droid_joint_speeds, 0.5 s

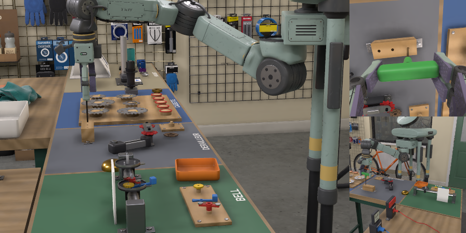R joints 35 115 -89 80 -70 98 35, 785 56 135, 2 -9 -100, 19 -98 9, 74. Torso joints 611. Base. Camera 309 1680 452, 13 -96 -23, -99 -13 -1

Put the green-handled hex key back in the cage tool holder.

[0.09, -0.10, 0.02, 0.04, 0.02, -0.09, -0.03, 0.47, 0.000, 0.000, 0.000, 0.000]
